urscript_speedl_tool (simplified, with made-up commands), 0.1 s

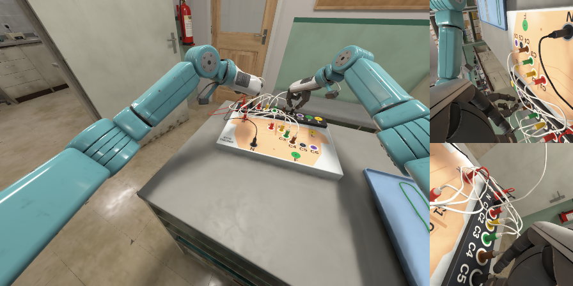R 337 299 553, 21 95 22, -74 0 67, 2, tips 15 34 124, 16 59 125, 7 43 69. L 122 214 485, 30 56 77, -93 0 36, 1, tips 15 -35 124, 16 -56 126, 7 -45 63. Base. Head 0 43. Camera 391, 0 68 73, 100 0 0

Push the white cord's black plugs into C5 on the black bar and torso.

right: speedl(in_tool([-0.005, 0.000, -0.064, 0.00, 0.00, 0.00]), a=5)
right: rq_move(225)
right: set_thumb([0.000, 0.000, 0.000])
right: set_index([0.000, 0.000, 0.000])
right: set_middle([0.000, 0.000, 0.000])
left: speedl(in_tool([0.000, 0.000, 0.000, 0.00, 0.00, 0.00]), a=5)
left: rq_move(255)
left: set_thumb([0.000, 0.000, 0.000])
left: set_index([0.000, 0.000, 0.000])
left: set_middle([0.000, 0.000, 0.000])
set_base([0.000, 0.000, 0.00])
set_head([0.00, 0.00])
